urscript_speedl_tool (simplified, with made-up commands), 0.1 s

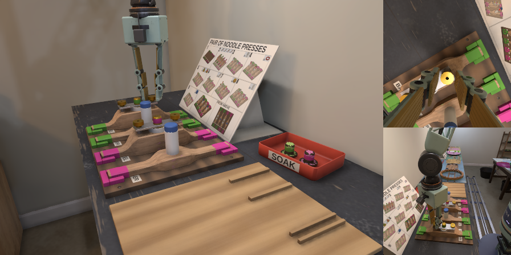R -143 230 899, 0 100 0, 97 0 -22, 35. Camera 329, -1 37 93, 100 3 0

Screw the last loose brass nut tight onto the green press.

speedl(in_tool([-0.008, 0.000, -0.002, 0.01, 0.00, -1.52]), a=5)
rq_move(205)
